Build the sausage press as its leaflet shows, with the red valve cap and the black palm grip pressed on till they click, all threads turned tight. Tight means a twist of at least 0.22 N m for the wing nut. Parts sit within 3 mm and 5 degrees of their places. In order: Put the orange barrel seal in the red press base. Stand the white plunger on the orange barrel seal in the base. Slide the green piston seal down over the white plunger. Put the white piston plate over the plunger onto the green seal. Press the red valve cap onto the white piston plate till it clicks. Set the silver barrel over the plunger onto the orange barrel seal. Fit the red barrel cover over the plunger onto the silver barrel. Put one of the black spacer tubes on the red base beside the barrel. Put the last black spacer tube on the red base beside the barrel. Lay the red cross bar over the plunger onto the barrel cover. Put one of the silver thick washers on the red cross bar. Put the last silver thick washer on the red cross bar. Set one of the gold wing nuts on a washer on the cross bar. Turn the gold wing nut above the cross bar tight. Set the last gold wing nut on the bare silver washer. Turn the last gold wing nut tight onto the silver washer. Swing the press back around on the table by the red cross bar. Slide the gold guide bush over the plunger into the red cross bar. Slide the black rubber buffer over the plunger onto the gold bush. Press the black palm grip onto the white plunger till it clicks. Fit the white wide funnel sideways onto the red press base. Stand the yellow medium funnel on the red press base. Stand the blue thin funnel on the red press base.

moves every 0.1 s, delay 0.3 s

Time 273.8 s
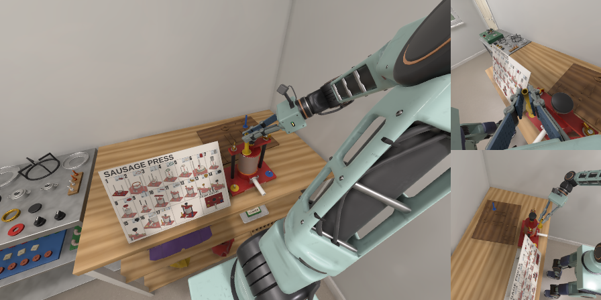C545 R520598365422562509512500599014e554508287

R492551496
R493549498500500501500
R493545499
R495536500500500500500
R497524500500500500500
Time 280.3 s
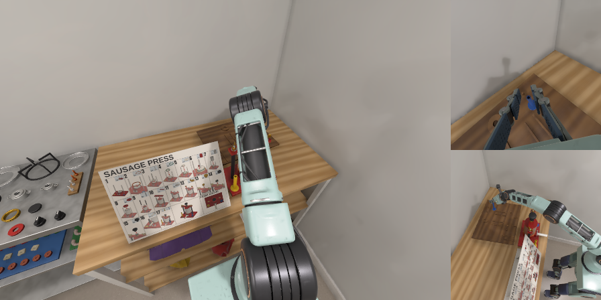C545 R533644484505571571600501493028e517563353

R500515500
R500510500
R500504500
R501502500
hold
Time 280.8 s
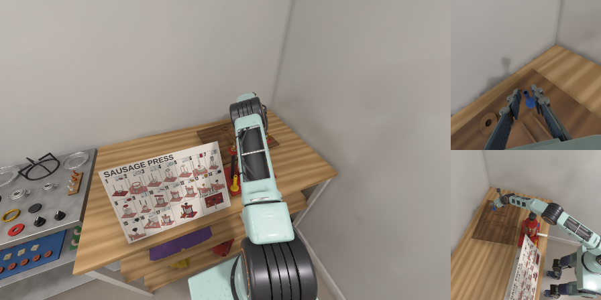C545 R533653484505571570600500493028e517568355

R500501500500501500480
hold
hold
hold
hold
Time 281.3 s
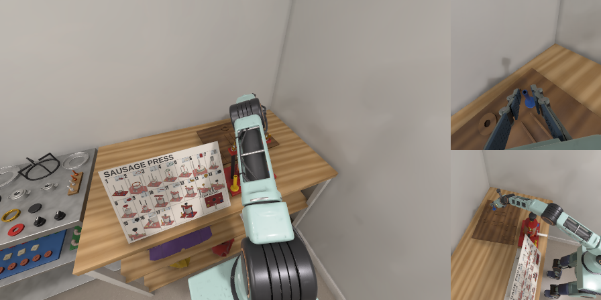C545 R533654484506571570600500492026e517569355

hold
R500500500500500500496
hold
hold
hold
hold
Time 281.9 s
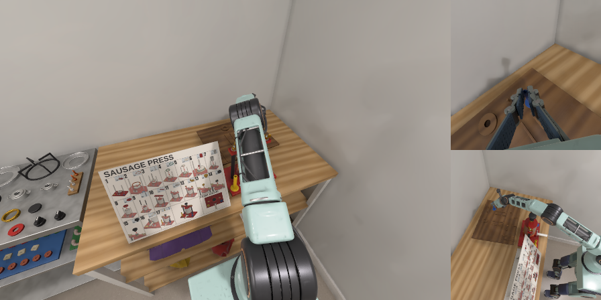C545 R534654484506571570600500492011e517569355

R503489496499496500500
R506477490499491500500
R511467481499486500500
R514467473498483500500
R518470466497481501500
R521474460497480501500
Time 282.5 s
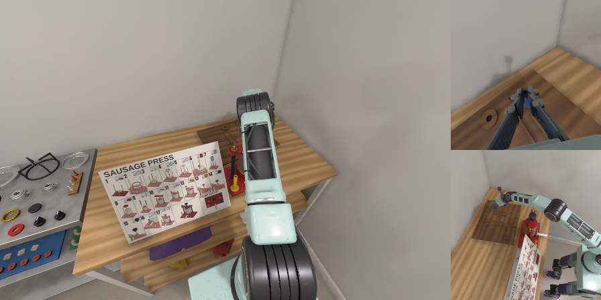C545 R535648481500571570600500500011e521563354

R523479456498480500500e547472471
R522484455498480500500
R521490453498480500500
R522494453499480501500
R521498452499480501500
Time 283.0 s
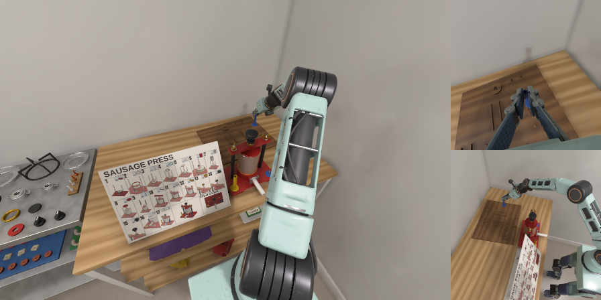C545 R545634461477573564594499534011e546543341

R519502453499480501500
R517505453500480501500
R515506453500480501500
R513507452500480501500
R509508453499481501500
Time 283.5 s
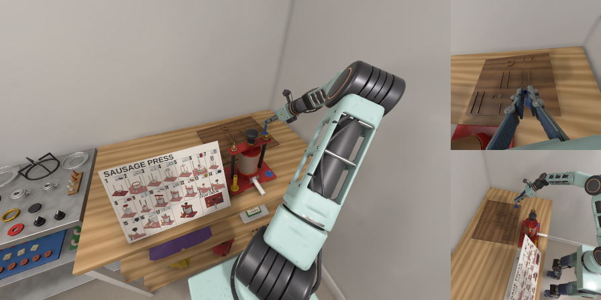C545 R556632436456574551576500565011e565537327

R506509452499481500500
R503510451499480500500
R500510452499480501500
R497511453499480501500e506501494
R493512454500480501500
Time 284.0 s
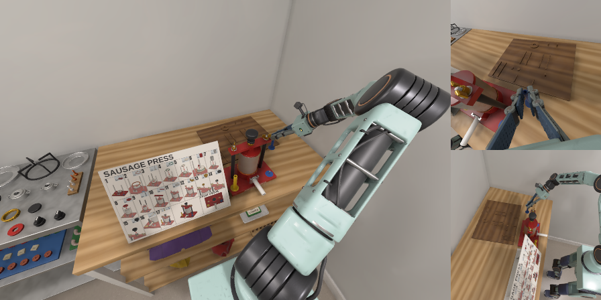C545 R562635411440573533548500588011e576538318

R490512457500481502500
R490511466499485502500
R492508477499489502500
R494504488
R498502496500498501500
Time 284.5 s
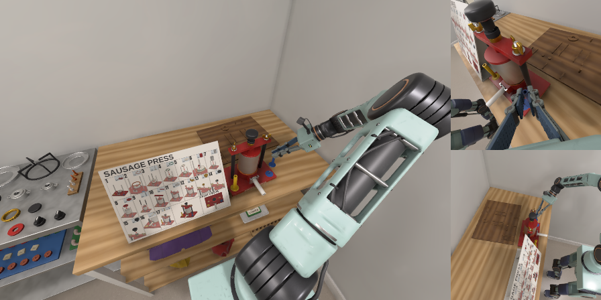C545 R559641387431571511515499599011e580538314

R500500500
hold
hold
R500504501
R500509502
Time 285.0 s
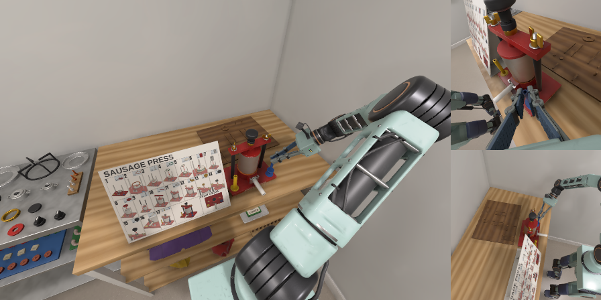C545 R557643382429570506508500600011e581539314

R500511501
R500510500
R500509500
R500508500
R500508500
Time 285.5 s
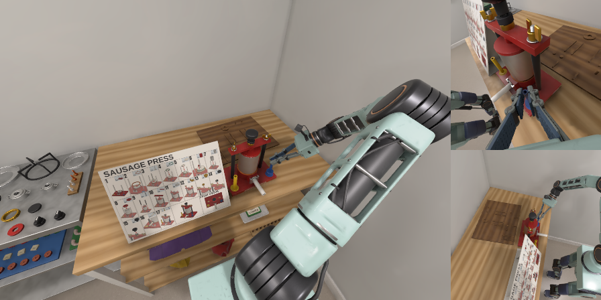C545 R557646383429570506508500600011e582541315

R500508500
R500505500
hold
hold
R500501500500500500510
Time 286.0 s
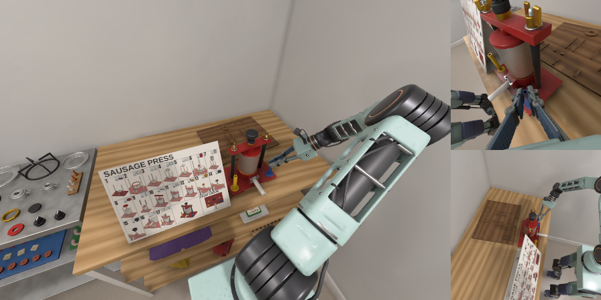C545 R557650383429570506508500600011e583544316

hold
hold
hold
R500494500
R501485500
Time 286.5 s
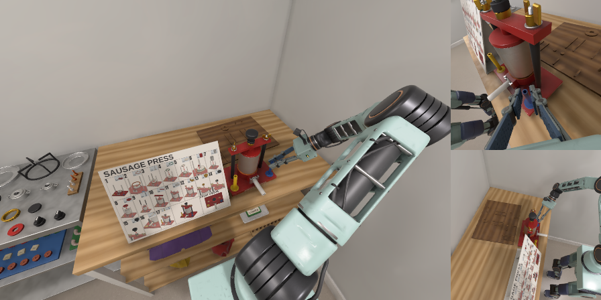C545 R557651383429570506508500600021e584544316

R502474498500500500540
R502464495500500501540
R503458490500500501540
R504458484500500501540
R506460478500500500540
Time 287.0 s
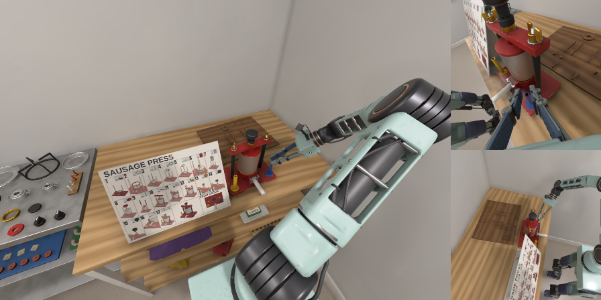C545 R557642382429570506508500600024e582540314

R507463473499499498540
R509468470499499498531
R512476468500500500500
R513486471500500502500
R511495478
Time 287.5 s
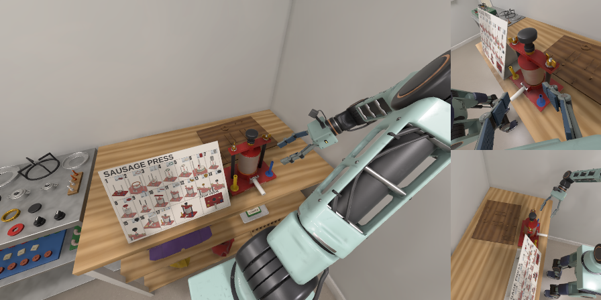C545 R560621371430571506508500600091e575526302

R507501487
hold
hold
hold
hold
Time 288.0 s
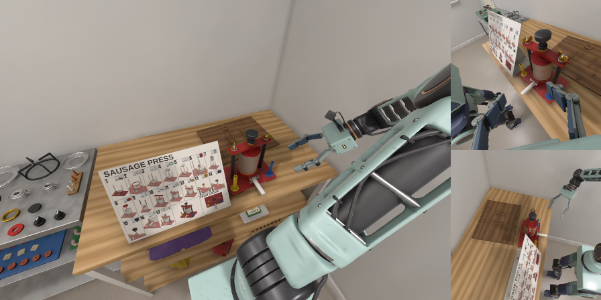C545 R566616359429570506508500600100e573520294

hold
hold
hold
hold
hold
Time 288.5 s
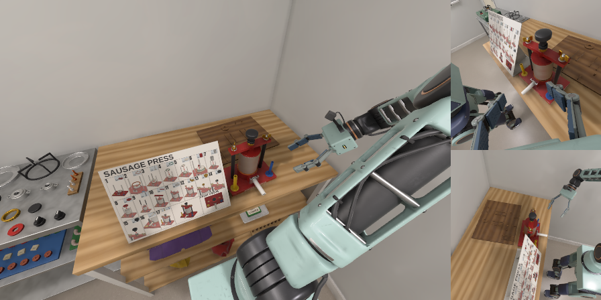C545 R566616359429570506508500600100e573520294

hold
hold
hold
hold
hold
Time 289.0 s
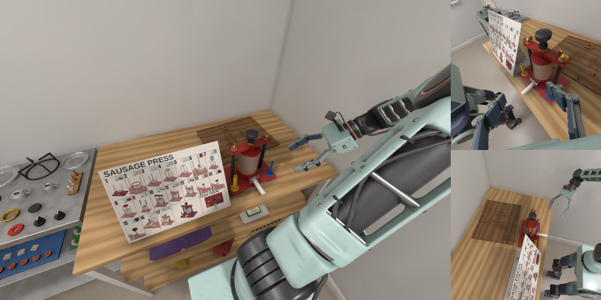C545 R566616360429570506508500600100e573520294

done
